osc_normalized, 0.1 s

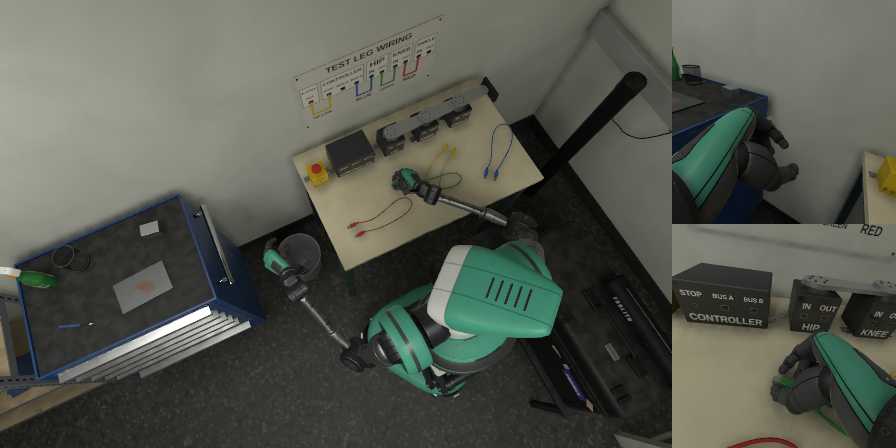R 589 -122 17, 30 42 -86, 92 -36 14, 7, tips 16 31 124, 16 64 125, 6 43 74, -10 40 66, -21 39 59. L 530 400 200, 67 -38 -63, -67 -67 -31, 12, tips 15 -28 125, 15 -66 125, 6 -44 74, -10 -40 66, -22 -39 59. Base. Camera 35 339 1620, 31 -10 -95, -47 -88 -6

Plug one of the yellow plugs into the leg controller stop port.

[-0.009, -0.022, -0.006, 0.000, 0.000, 0.000, 0.82, 0.000, 0.000, 0.000, 0.000, 0.000, 0.000, 0.000, 0.000, 0.000, 0.000, 0.000, 0.000, 0.000, 0.000, 0.000, 0.000, 0.000, 0.000, 0.000, 0.000, 0.000, 0.74, 0.000, 0.000, 0.000, 0.000, 0.000, 0.000, 0.000, 0.000, 0.000, 0.000, 0.000, 0.000, 0.000, 0.000, 0.000, 0.000, 0.000, 0.000]
